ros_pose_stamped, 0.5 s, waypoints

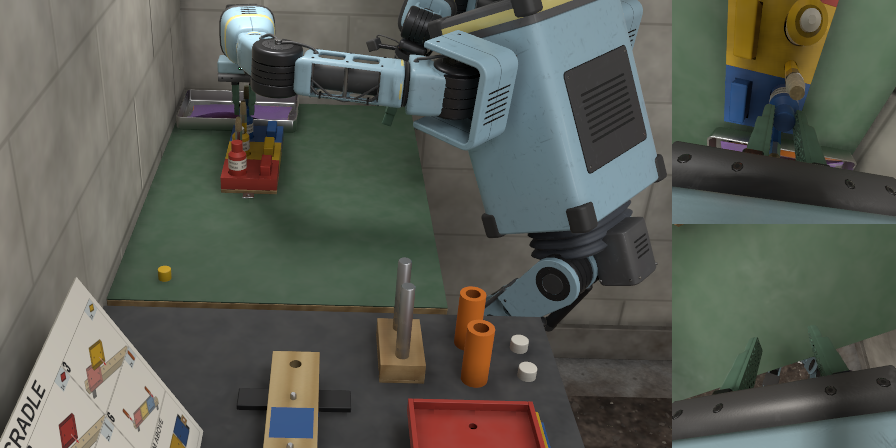R 300 141 141, 21 15 -97, 57 -82 0, 54. L 598 301 106, 0 0 -100, 73 69 0, 23. Base. Camera -816 1535 898, 58 -64 -50, -73 -68 3
right_pose: {position: {x: 0.3001, y: 0.1408, z: 0.1411}, orientation: {x: -0.946, y: -0.296, z: -0.124, w: 0.040}}
right_gripper: {position: 0.0544}
left_pose: {position: {x: 0.5985, y: 0.3009, z: 0.1055}, orientation: {x: -0.396, y: -0.918, z: -0.001, w: 0.001}}
left_gripper: {position: 0.0227}
base: {forward: 0.0000, left: 0.0000, turn_left: 0.000}

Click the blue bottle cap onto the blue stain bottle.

right_pose: {position: {x: 0.3001, y: 0.1407, z: 0.1408}, orientation: {x: -0.946, y: -0.297, z: -0.122, w: 0.034}}
left_pose: {position: {x: 0.5984, y: 0.3009, z: 0.1043}, orientation: {x: -0.396, y: -0.918, z: -0.004, w: 0.002}}
left_gripper: {position: 0.0377}
base: {forward: 0.0001, left: 0.0001, turn_left: 0.000}
